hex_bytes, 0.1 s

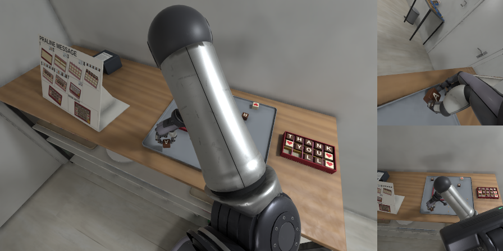R -84 557 364, -4 100 0, -100 -4 -7, 14, tips 13 20 105, 13 57 105, 6 37 57, -9 34 51. Base. Head -46 52. Camera 1426, 0 78 62, 100 0 0

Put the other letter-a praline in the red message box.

7F37D77DB7FF800856FFF800800800800800800800800800800800800800800800800800
